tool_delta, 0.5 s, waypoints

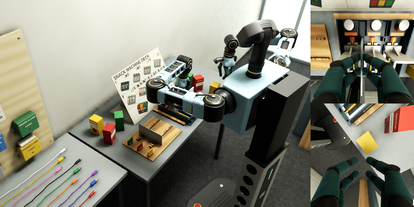R 425 983 1489, 0 100 0, -32 0 95, 16, tips 18 -16 131, 19 16 131, -19 16 131, -19 -16 131. L 155 1031 1350, -1 100 -1, 60 1 80, 0, tips 19 6 130, 19 -8 131, -19 -8 130, -19 6 130. Base. Camera 1948, 0 63 78, 100 -1 0

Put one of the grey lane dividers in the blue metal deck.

R500500500499500499501t500499500i500499500m500500500r500499500 L497501515501500500501t500482490i500531479m500529481r500473482 B500500500
